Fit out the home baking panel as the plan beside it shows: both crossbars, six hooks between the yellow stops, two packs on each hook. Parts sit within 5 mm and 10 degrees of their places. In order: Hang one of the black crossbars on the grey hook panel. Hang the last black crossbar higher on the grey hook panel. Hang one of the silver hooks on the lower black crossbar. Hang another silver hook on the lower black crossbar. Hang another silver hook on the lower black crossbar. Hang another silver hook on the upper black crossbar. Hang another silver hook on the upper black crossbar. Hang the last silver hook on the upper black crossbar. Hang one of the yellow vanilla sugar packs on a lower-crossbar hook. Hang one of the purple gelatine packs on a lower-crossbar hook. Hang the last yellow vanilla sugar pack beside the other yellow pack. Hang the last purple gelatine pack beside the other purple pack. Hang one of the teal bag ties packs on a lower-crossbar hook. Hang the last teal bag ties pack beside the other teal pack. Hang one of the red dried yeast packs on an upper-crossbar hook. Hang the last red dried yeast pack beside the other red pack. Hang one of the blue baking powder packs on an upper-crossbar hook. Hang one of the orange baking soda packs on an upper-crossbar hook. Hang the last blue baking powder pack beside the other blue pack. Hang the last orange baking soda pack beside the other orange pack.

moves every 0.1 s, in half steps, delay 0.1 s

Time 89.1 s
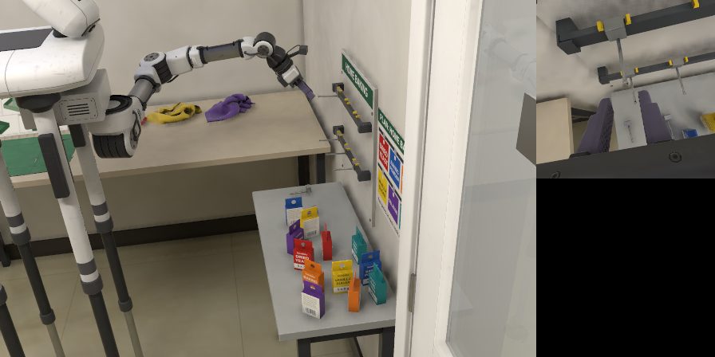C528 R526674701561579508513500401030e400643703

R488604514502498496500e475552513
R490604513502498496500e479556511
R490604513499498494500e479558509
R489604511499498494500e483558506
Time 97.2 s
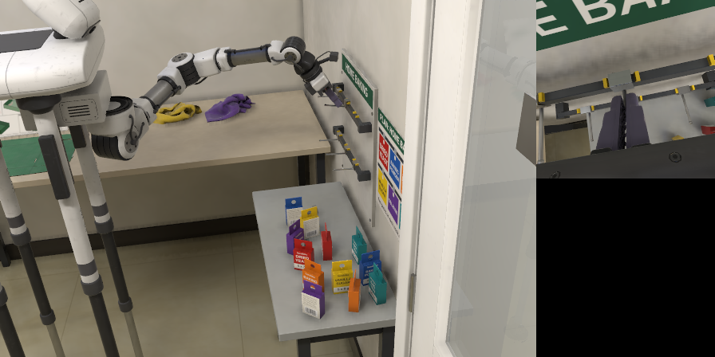C528 R547671675559580507512500401003e425641693

hold
hold
R500500500500500500516
hold
hold
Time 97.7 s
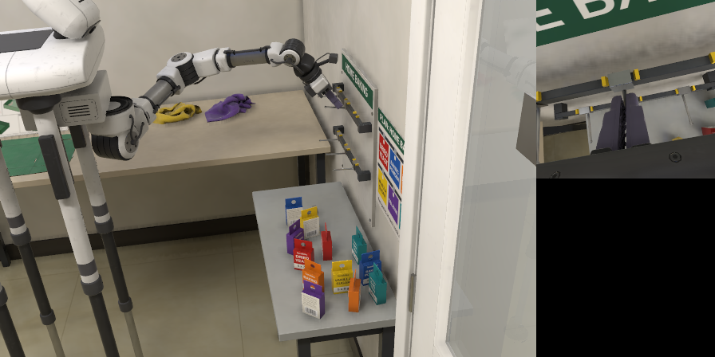C528 R547672675560580507512500401003e425641694

hold
hold
hold
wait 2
R484484498
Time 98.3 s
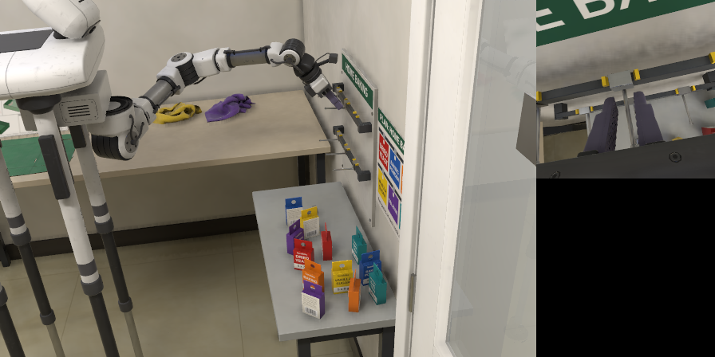C528 R547672675560579507512500401019e424641694

R465472496
R437472495
R419490494496496500511e433486526
R419520494486488504500
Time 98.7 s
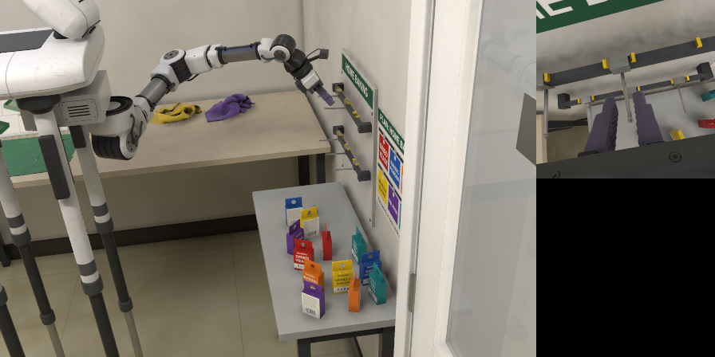C528 R538668674560579507512500401019e419639696

R427550497477478509500
R440582501467468512500
R450600504459462515500e466548522
R456608503458458517500e478550517
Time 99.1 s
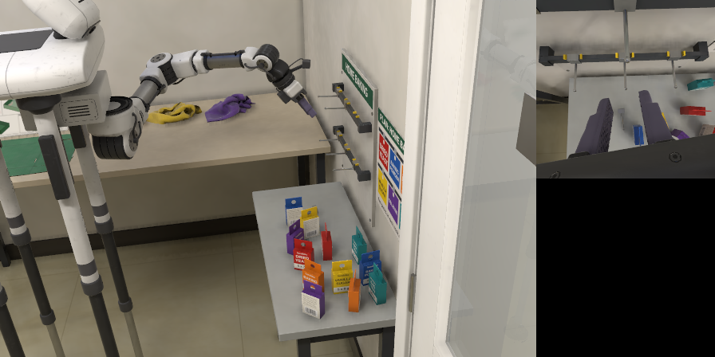C528 R525677673556582504526487404031e407643701

R460608505458456519500e482552514
R468612504460454521500e487556512
R479614507460452523500e503558506
R491616507462450523500e514558500
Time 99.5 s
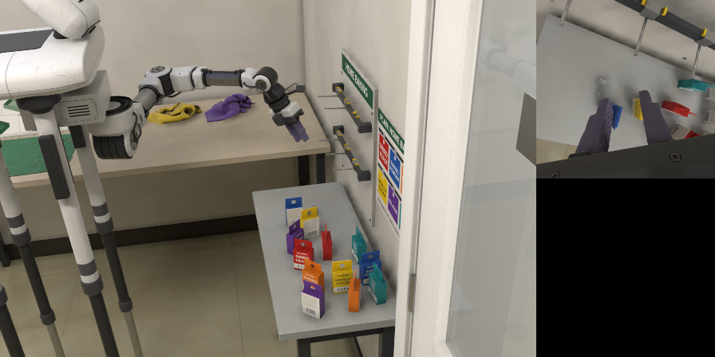C528 R516703674545589493560464429031e402654704

R501614506465450524500e522560497
R511612507467452524500e531560492
R519610508469454526500e544562485
R523612507471452528500e546560480
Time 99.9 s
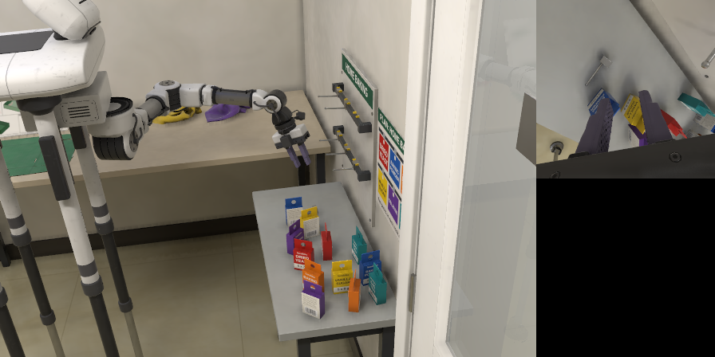C528 R517726676534593483586462465031e407666704

R525608507473452527500e553558474
R523606509475454527500e551556472
R523598507477456527500e551550468
R519578506483464522500
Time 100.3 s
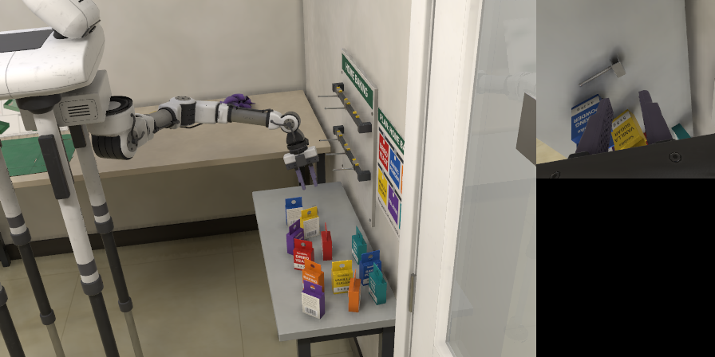C528 R521746677524594474597475499031e417678699

R513554505490476515500
R506528503495488507500
hold
hold
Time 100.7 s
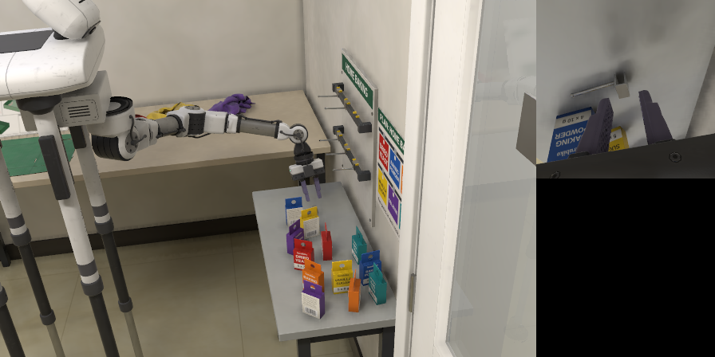C528 R524759678518593469597488520030e424685694

hold
hold
R502518496
R503538494
R503548492
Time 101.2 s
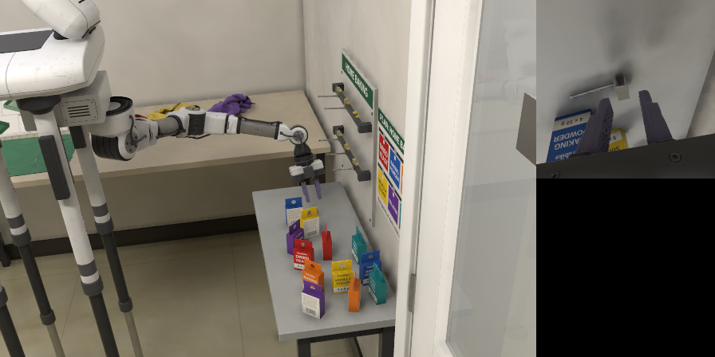C528 R524761678518593469597487519030e425686694

R503542494
R502526496
Re506498497
hold
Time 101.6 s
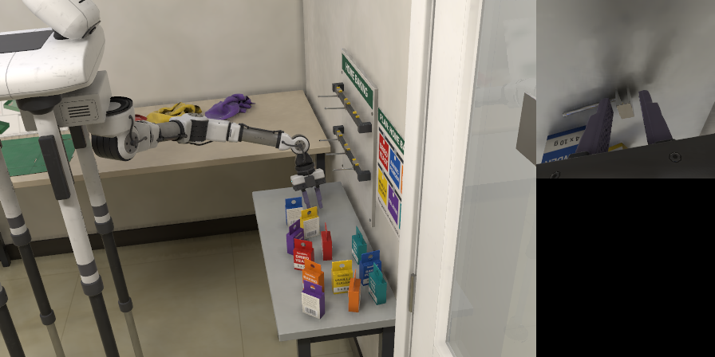C528 R525768677518593469597487519030e426691692

R500500500502500500480
hold
hold
R500498500
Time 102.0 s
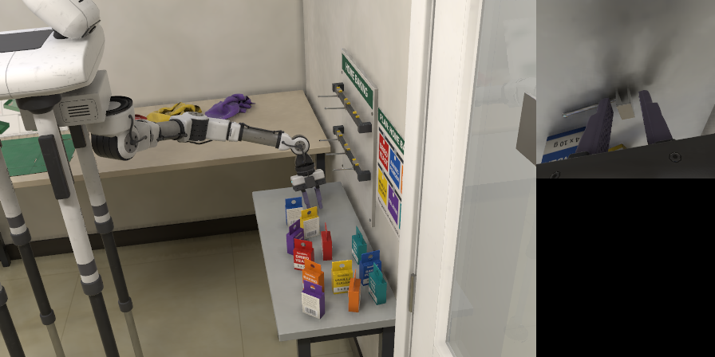C528 R525768677518594470597487519027e426690692

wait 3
R500500500500500500495
hold
hold
R500480500
R498462504
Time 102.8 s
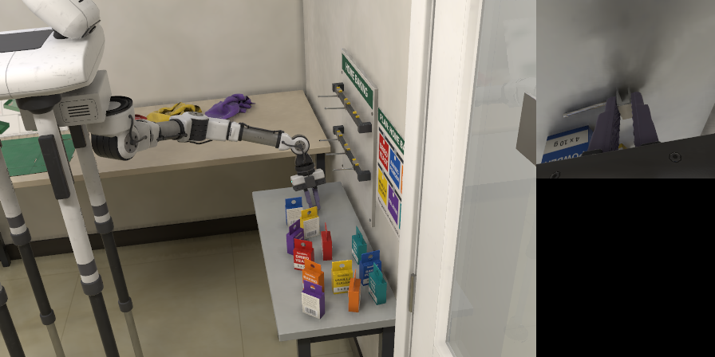C528 R525768677518594470597487519014e426690692

R488456518500504500500
R478466533500508500500
R472484540500510500500
R474502535500510502500
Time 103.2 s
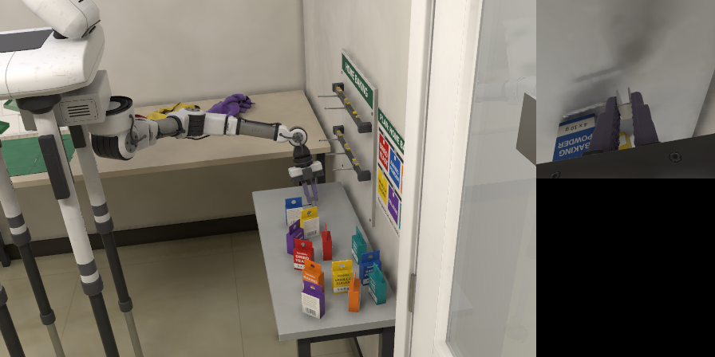C528 R523761680518594470598487517014e423687694

R484522522e496504500
R495536509500504500500e507510495
R500538502
R500528500
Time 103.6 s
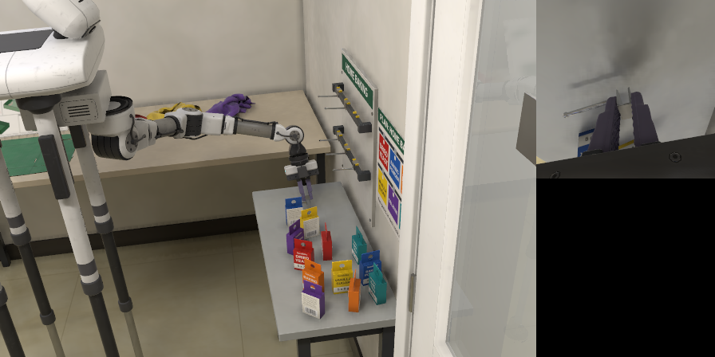C528 R519764685515594469599488512014e422687695

R498514500
hold
R500500500
hold
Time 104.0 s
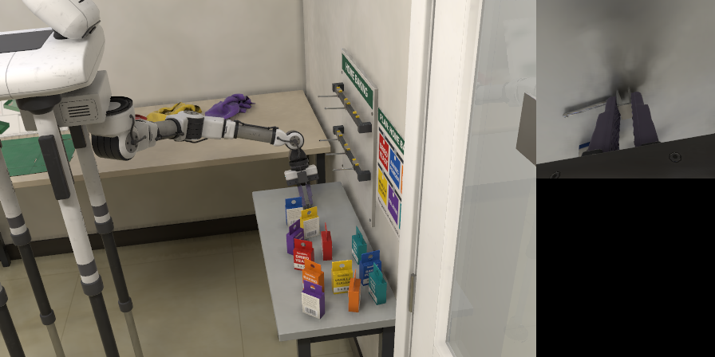C528 R519768685516594469599487511014e422690694

hold
hold
R500500500500500500517
hold
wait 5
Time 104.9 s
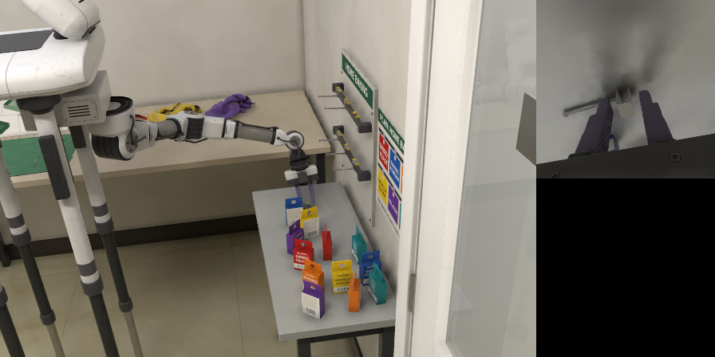C528 R519768685516594469599487511031e422690694

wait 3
R500480500
R500462500
R498452502503508494500
R498460500509516487500
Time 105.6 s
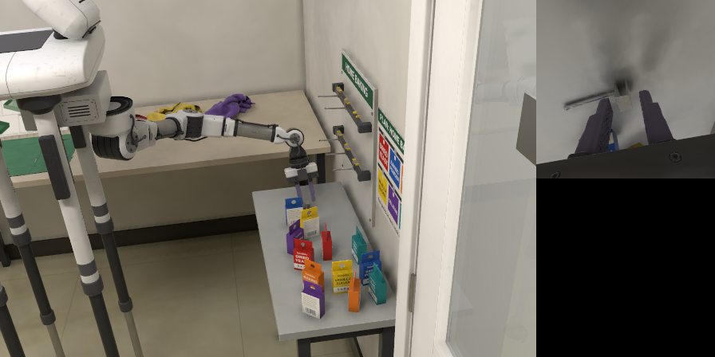C528 R519764685516594469599487511031e422688695

R496476498515530476500
R494492499522542467500e454494522
R492504499530550462500e446500521
R492506499535554460500e446502519
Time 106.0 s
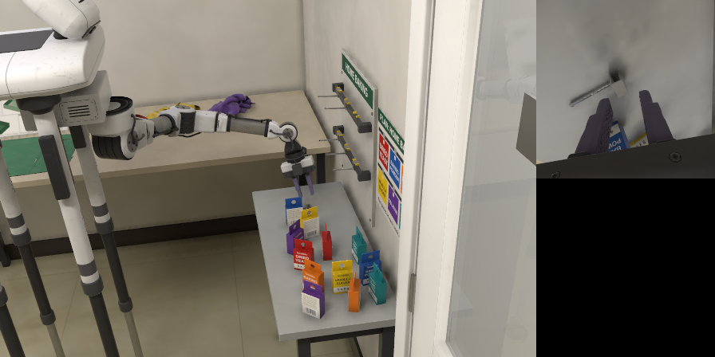C528 R518759685525594475596472490031e414686699

R492508497539554459500e446504517
R492506499542554461500e450498516
R492504499544554465500
R492504499548552466500
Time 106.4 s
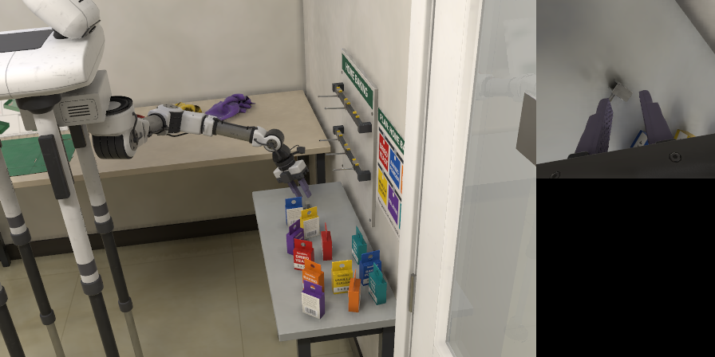C528 R517760685541590487577458451031e403686702

R492504497553550468500
R490504497553550472500
R490502499553546474500
R492502501551540476500
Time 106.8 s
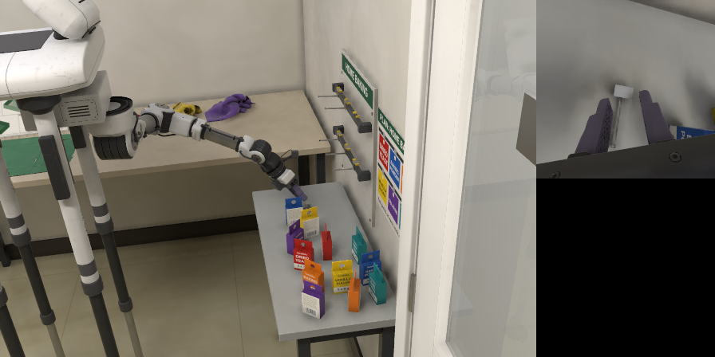C528 R515761685560580501537473411031e395685704

R494502497540530481500
R496500498529520489500
R498500500515510494500
hold
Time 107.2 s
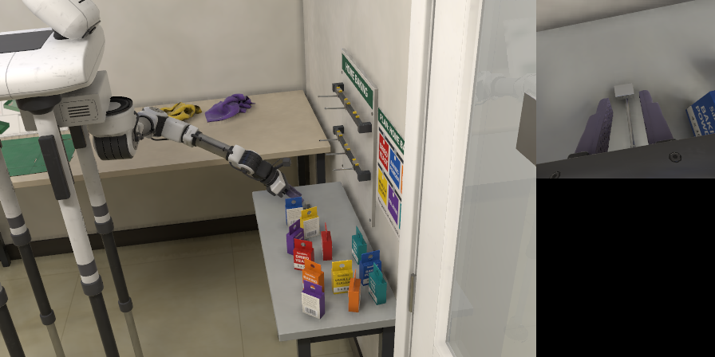C528 R513761684571570509514498401031e390689703

hold
R500520502
R500538504
R502544502
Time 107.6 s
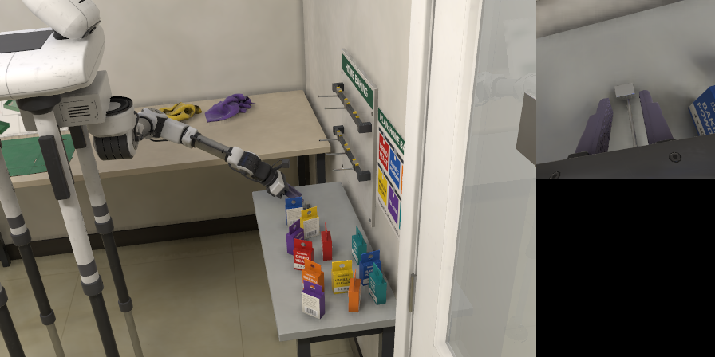C528 R513761685572569509512501401031e389690703

R500538502
R500524500
hold
R500502500500500500469
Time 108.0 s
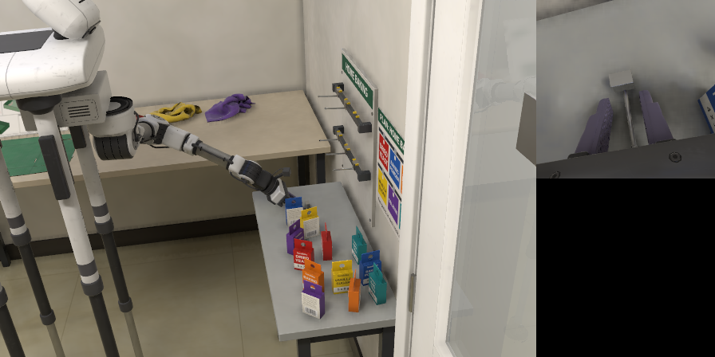C528 R513769685572569509512501401031e390695701

hold
hold
hold
hold
hold
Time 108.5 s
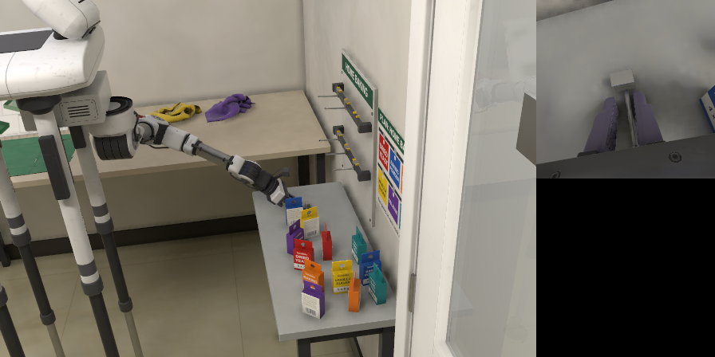C528 R513769685572569510512501401012e390695701

R502502496
hold
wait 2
R502482498
R503458496e499474508
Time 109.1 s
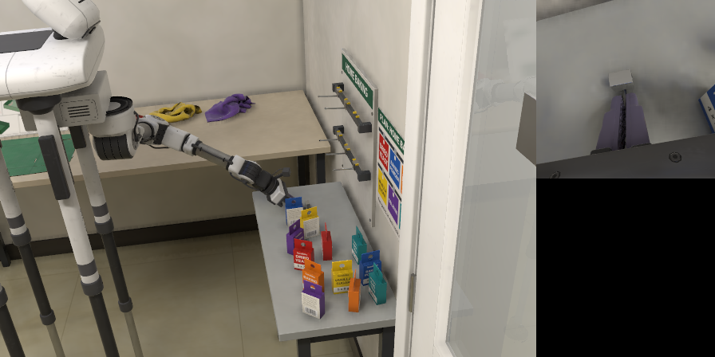C528 R513769685572569509512501401004e390695701

R509428491500500502500e510454513
R514414480501500506500e522442514
R523404471501500506500e536432512
R526404465499500506500
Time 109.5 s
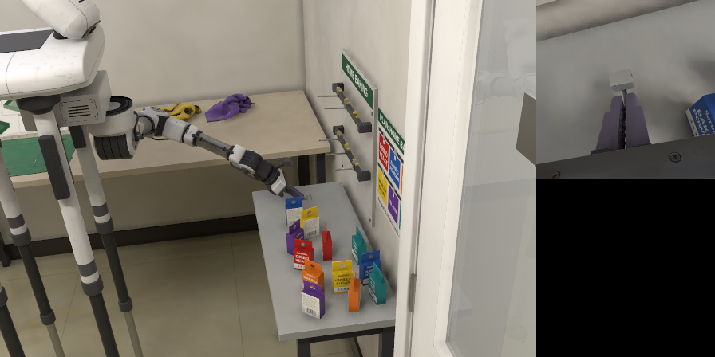C528 R515757683571570509512501401004e392686704

R526404463499500506500
R526404463499500508500
R528404464499500508500
R528404464499500508500
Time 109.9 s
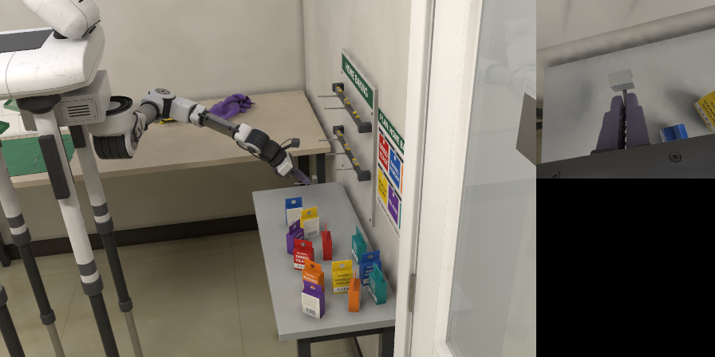C528 R520737675567574509512501401004e400671705

R526404465499500506500
R526404465499500506500
R528404464501500506500
R528404464501500508500
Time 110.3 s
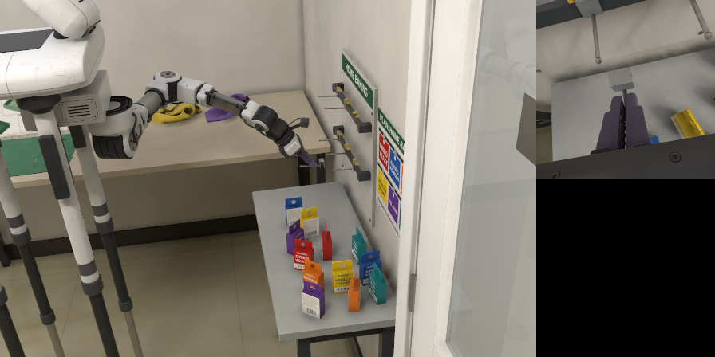C528 R526717668563577508512500401004e409656703

R526404465499500508500
R526404465499500506500
R528404464499500506500
R528404464499500506500e538448467
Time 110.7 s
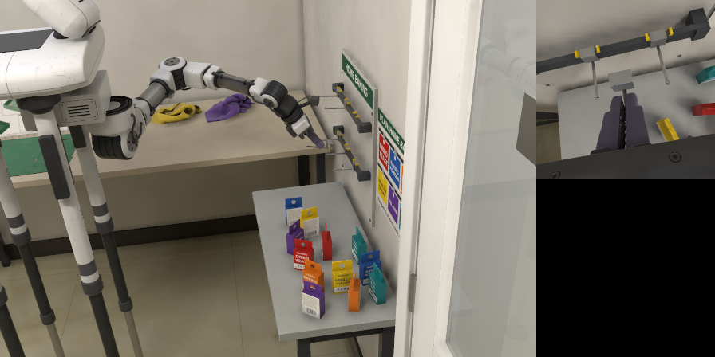C528 R532697660559580508512500401004e417644698

R526404465499500508500e538446463
R526404465501500506500e542456461
R528406464501500506500e548484464
R530414468501500506500e550492464
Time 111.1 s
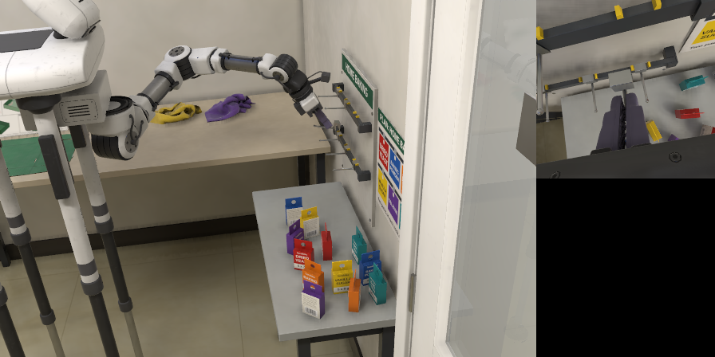C528 R537677652555583507512500401004e425634691

R542438477499500506500e550488460
R553462488
R552488496
R544504501
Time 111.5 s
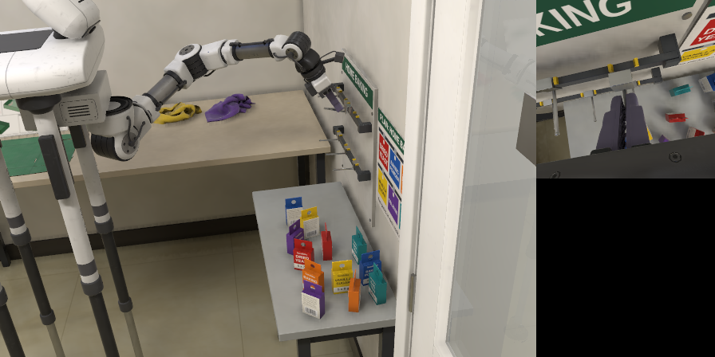C528 R544663648551586506512500401004e436632683

R527506503
hold
R500500502
hold
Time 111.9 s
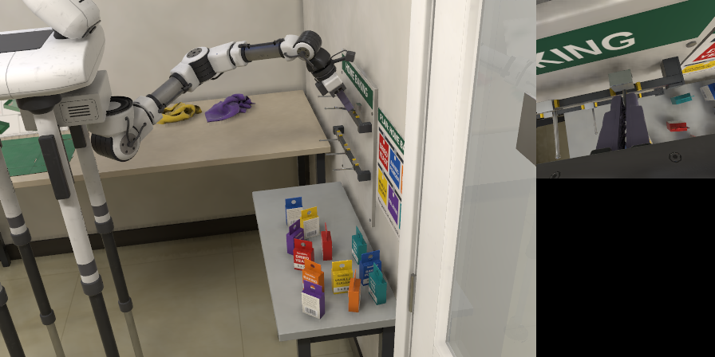C528 R551663648551586506512500401004e440634680

hold
R498506500500498500500
R498514500
R498516500500498502500
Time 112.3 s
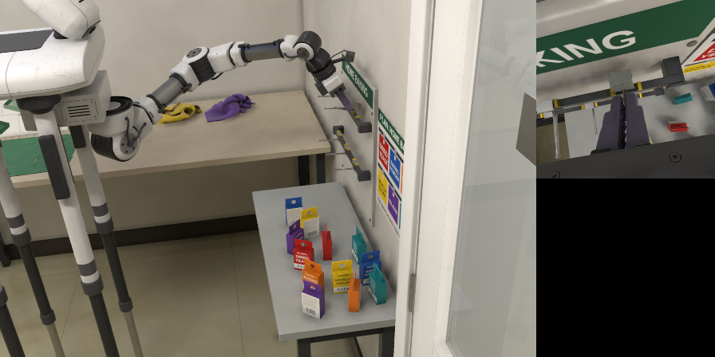C528 R551664648552585506512500401004e440634680

R498514500
R496508498
R494504499500500498500
R496504500500500496500
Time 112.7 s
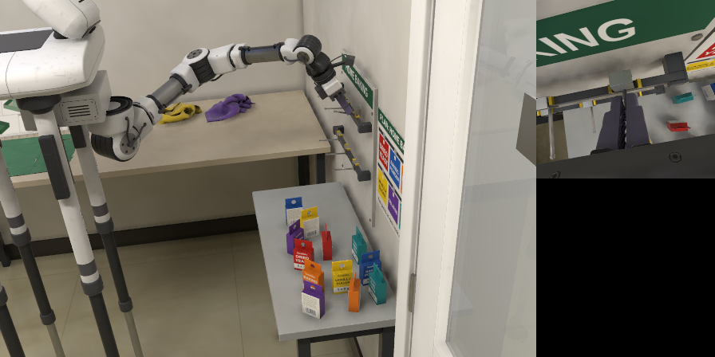C528 R551666648551586507513500401004e440635681

R498506500501500492500
R498510500501500490500e484500514
R498516500501500488500
R500516500501500488500
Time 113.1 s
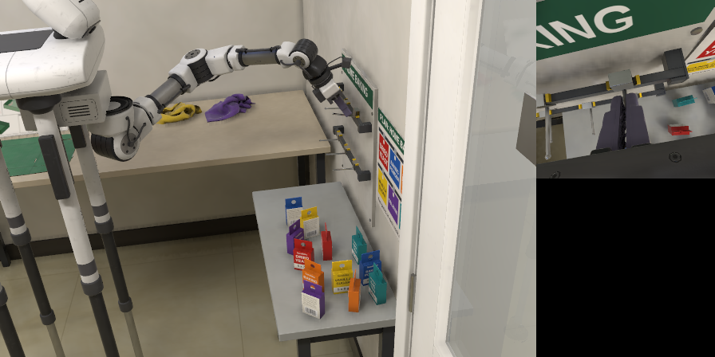C528 R550668648555583508513500401004e437636683

R500518498501500492500
R500516500502500496500
R500512500500500496500
R500506500
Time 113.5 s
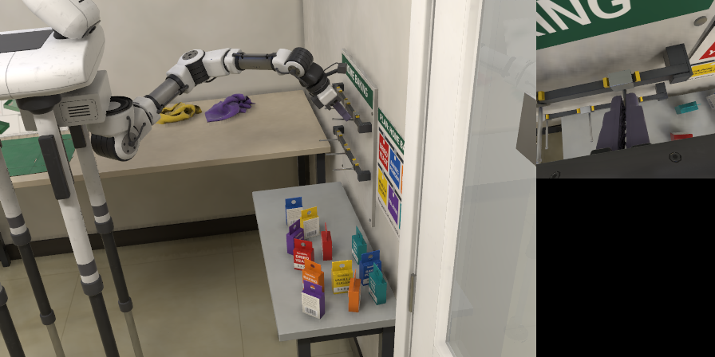C528 R550671648560579508513500401004e435637686

hold
hold
R500500500500500500516
hold
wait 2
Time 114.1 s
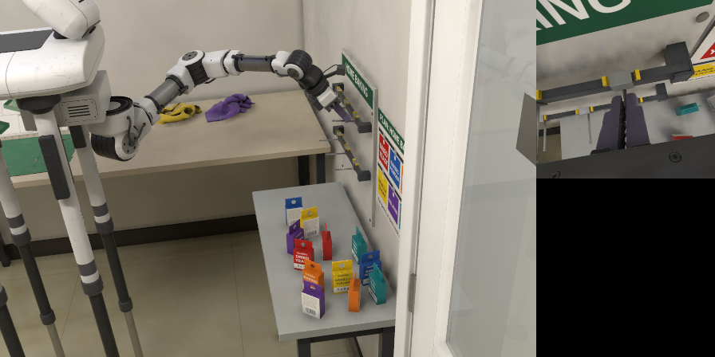C528 R550672648561579508513500401004e435638686

hold
hold
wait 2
R484486498
R465472496
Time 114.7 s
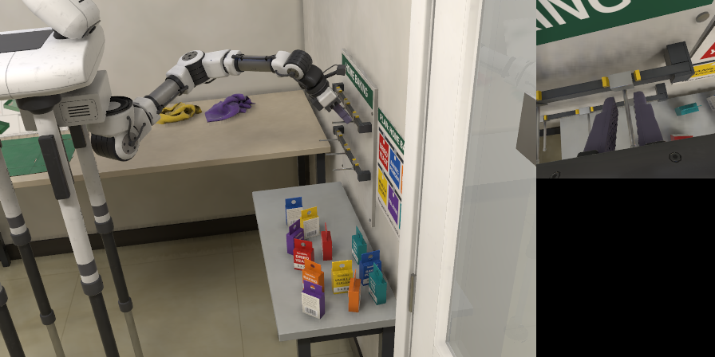C528 R550672648561579508513500401020e435638686

R441472495e460476519
R425486493496496500540e447480526
R427514495484488504540e449502532
R441542497471478508540e463524531
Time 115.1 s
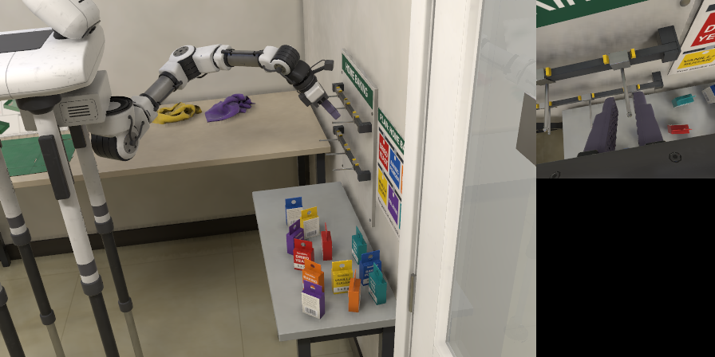C528 R539668646561579508514499401020e427634690

R460574501453464514540e476550531
R470596502442452519540e487570528
R476608503438446523540e489578525
R478608503441444525528e488580522
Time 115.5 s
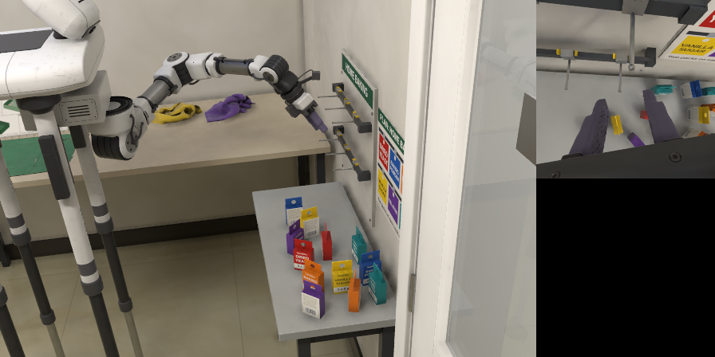C528 R530681646554584497538472412046e421643696

R476608505443444527500e488584518
R476606503443444531500e486580514
R476606503446442535500
R476604503448442538500
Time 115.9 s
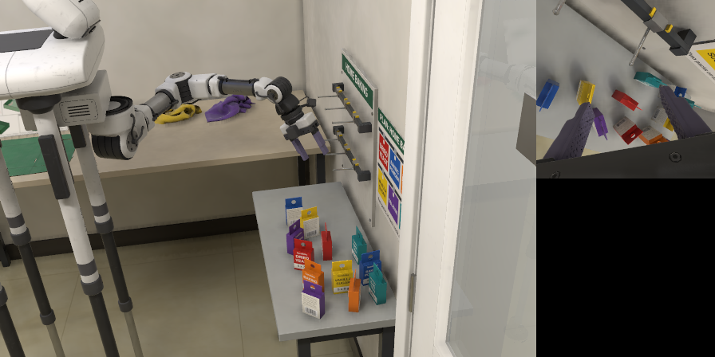C528 R525704647543588479574453452074e419660700

R476604503450442540500e486574502
R476604503453444542500e488570497
R478600503457446543500e493566493
R480594502461450543500e495564491
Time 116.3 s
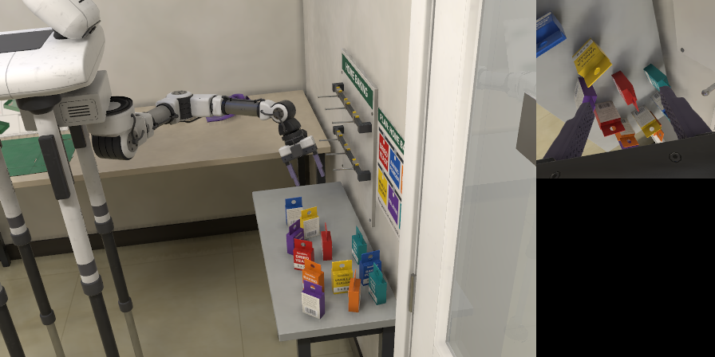C528 R520725648531587462595468503074e416676700

R484574502470460536500e497548490
R488550501481474526500e499532492
R492524501490486515500e502514496
hold
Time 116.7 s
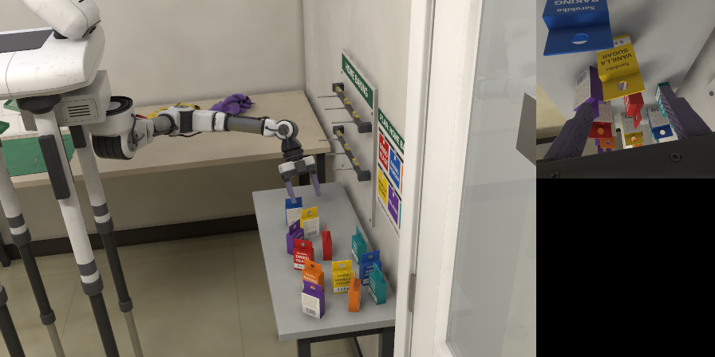C528 R517740648522584450594495534074e415686698

R500500500500500500500
hold
hold
hold
R503514496
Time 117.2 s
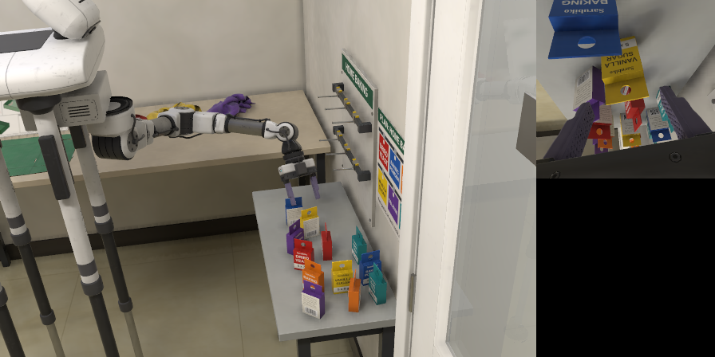C528 R516742648521583449593500537074e415687698

R505530489
R506546483
R506550483
R508550483e510522487
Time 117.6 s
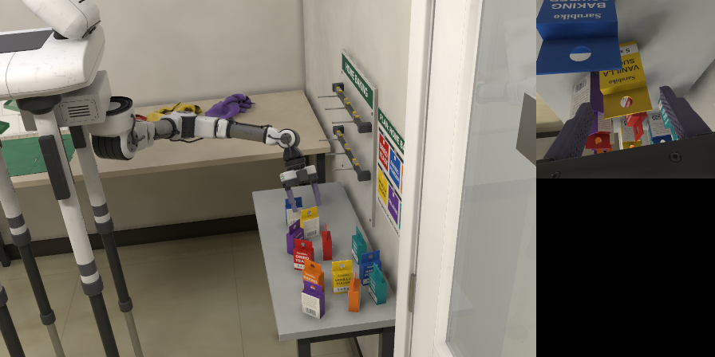C528 R517749646520583449593500537074e417690696

R506548485e511516489
R504540485
R503528488
R503514496
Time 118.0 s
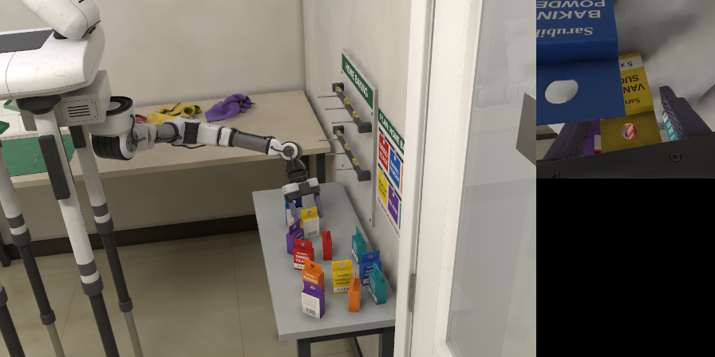C528 R519758642520583449593500537074e419694694

R502506500
hold
R500500500500500498479
hold
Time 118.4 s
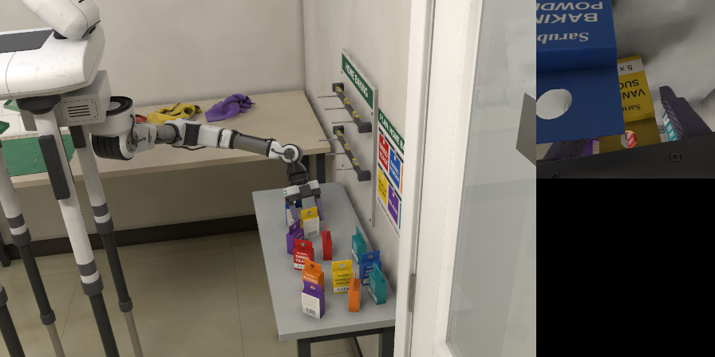C528 R519759642521583449593500537074e420695693

R500500500500500500500
hold
hold
hold
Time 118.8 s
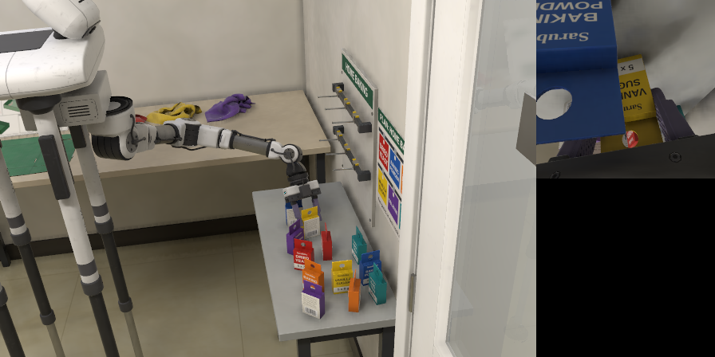C528 R519759642521583449593500537055e419695693

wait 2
R498476500
R498450500
R500420502e498458516
R502402504500498500500e500446518
